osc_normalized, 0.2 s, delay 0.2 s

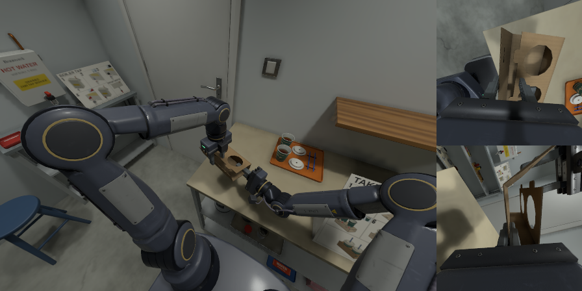R 431 156 141, 35 94 -1, 18 -6 98, 1. L 375 234 210, 2 -1 -100, 94 -34 2, 43. Base. Camera 44 41 664, 62 35 -70, 49 -87 0

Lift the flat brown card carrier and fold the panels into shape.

[-0.003, 0.000, 0.001, -0.015, -0.037, -0.001, 1.00, 0.001, -0.001, -0.009, 0.004, 0.012, 0.001, 0.22, 0.000, 0.000, 0.000]
